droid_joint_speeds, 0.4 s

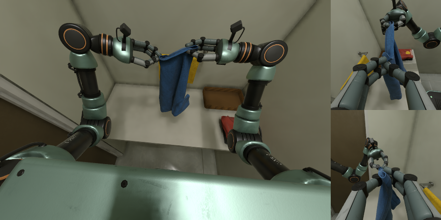R joints 36 10 111 92 -85 51, 509 -45 585, 12 99 -5, 99 -12 10, 0, tips 0 -6 146, 12 3 147, -12 6 148. L joints 38 13 119 77 -98 49, 509 74 549, 29 -88 -38, -93 -16 -33, 0, tips 0 3 144, 12 -6 147, -12 2 142. Torso joints 842. Base. Head 5 57. Camera 124 6 790, 54 5 -84, 9 -100 0

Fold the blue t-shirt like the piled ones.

[0.00, 0.00, 0.00, 0.00, 0.00, 0.00, 1.00, 0.000, 0.000, 0.000, 0.000, 0.000, 0.000, 0.000, 0.000, 0.000, -0.02, 0.07, -0.01, 0.05, 0.04, -0.02, 0.54, 0.000, 0.144, 0.032, 0.000, -0.129, 0.024, 0.000, -0.109, 0.022, 0.000, 0.000, 0.000, 0.000, 0.00, 0.00]
